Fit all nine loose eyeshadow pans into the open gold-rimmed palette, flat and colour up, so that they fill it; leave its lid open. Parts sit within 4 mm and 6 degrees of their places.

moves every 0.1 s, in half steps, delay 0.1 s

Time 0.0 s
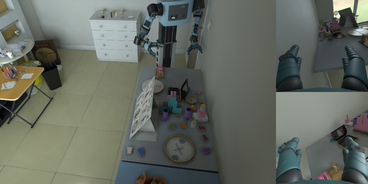C541 R543714635584523450445535424111t519434631i519566631m481566631r481434631e517707735 L640744676486517402404522518112t519566631i519434631m481434631r481566631e665688787

hold
R503498497
R514496489501496499500
R534488472503492497500
R558478453506486497500
R581466439507482499500
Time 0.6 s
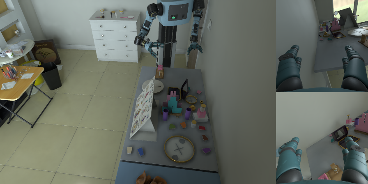C541 R547712632585522453448536422111t519434631i519566631m481566631r481434631e515709730 L640744676486517402404522518112t519566631i519434631m481434631r481566631e665688787

R602456429508480503500
R614446425510478507500
R622440426510480516500
R617436428510484524500e466486336
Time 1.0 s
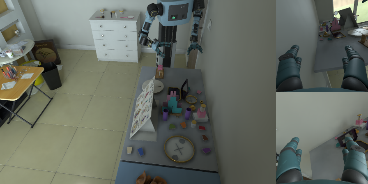C541 R568703618591528468459540418111t519434631i519566631m481566631r481434631e510713707 L640744676486517402404522518112t519566631i519434631m481434631r481566631e665688788

R606438428507494533500e459462332
R583444428503506540500e453436337
R555450425499518544500e453416352
R524452417494530542500e452400370
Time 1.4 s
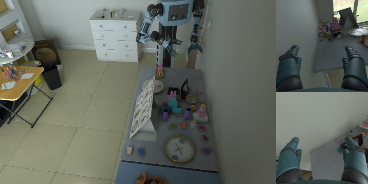C541 R584695606584547471453534419111t519434631i519566631m481566631r481434631e503703677 L640744676486517402404522518112t519566631i519434631m481434631r481566631e665688788

R493452411489542540500e452390393
R463450407484548533500e452388418
R442448408482552527500e453390442
R429446415480550520500e458402463
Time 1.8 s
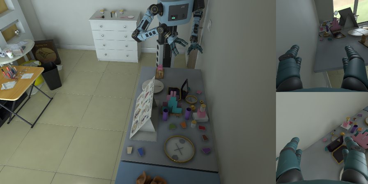C541 R580686587557562446425513435111t519434631i519566631m481566631r481434631e495683660 L640744676486517402404522518112t519566631i519434631m481434631r481566631e665688788

R424446427480546514500e462414479
R429452444483538509500e467430490
R442462459486530506500e475450497
R462476476490518501500e486470500
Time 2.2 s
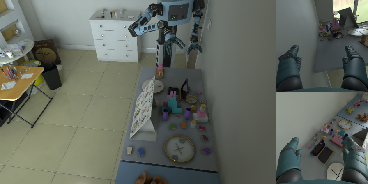C541 R568678576539559429412502453111t519434631i519566631m481566631r481434631e489670657 L640744676486517402404522518112t519566631i519434631m481434631r481566631e665688787

hold
R496494499
hold
hold
hold
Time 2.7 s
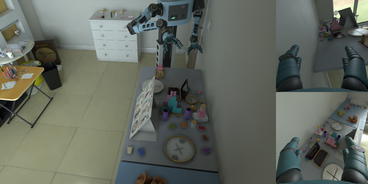C541 R565676573534557426409500458111t519434631i519566631m481566631r481434631e488668657 L640744676486517402404522518112t519566631i519434631m481434631r481566631e665688788

hold
hold
R501498504
hold
R501498504
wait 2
B497499501
R500498503 B490496505
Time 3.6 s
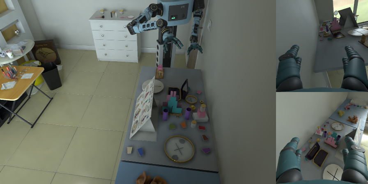C541 R565676573534557426409500458111t519434631i519566631m481566631r481434631e488668658 L640744676486517403404522518112t519566631i519434631m481434631r481566631e664688788

B479492510
B468489515
B459485519
B451481523
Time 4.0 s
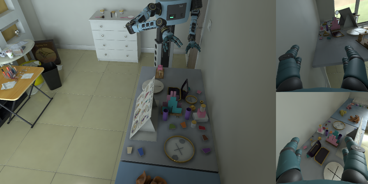C541 R564676584537557427411500454111t519434631i519566631m481566631r481434631e483668665 L635744689490517402403522514112t519566631i519434631m481434631r481566631e655687802

B445479526
B441478528
B439477528
B439476528
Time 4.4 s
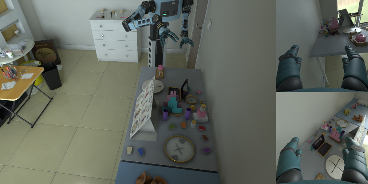C541 R561676604543557430415500447111t519434631i519566631m481566631r481434631e474668678 L623744715498517401403522506112t519566631i519434631m481434631r481566631e633688829

B441477528
B446479526
B452482523
B459485519
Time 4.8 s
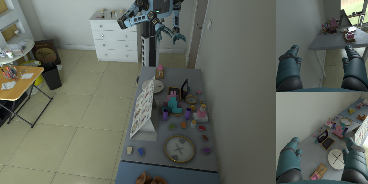C541 R555675626549557434420500440111t519434631i519566631m481566631r481434631e463668690 L607744742507517402403522497112t519566631i519434631m481434631r481566631e610688853

B468489515
B479492510
B490496505
B498497502
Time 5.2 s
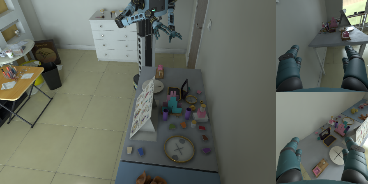C541 R552675632551557435421500438111t519434631i519566631m481566631r481434631e459668695 L602744749509517402403522494112t519566631i519434631m481434631r481566631e600688863

B501495501
B500489503
B499483504
B499477506
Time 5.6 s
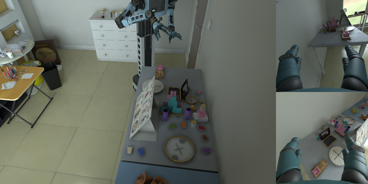C541 R552676629551557436422500437111t519434631i519566631m481566631r481434631e456668692 L600744747510517402403521494112t519566631i519434631m481434631r481566631e596688861

B498472507
B498467509
B499462510
B499458511
